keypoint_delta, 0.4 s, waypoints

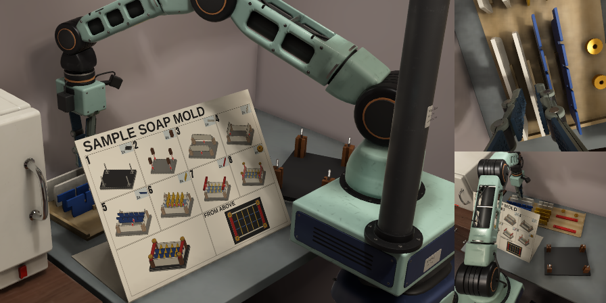R -291 702 1406, 1 100 0, 75 -1 -66, 17. Base. Camera 796, 1 43 90, 100 -3 0

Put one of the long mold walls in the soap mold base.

R501539500498500500499501500 B500500500
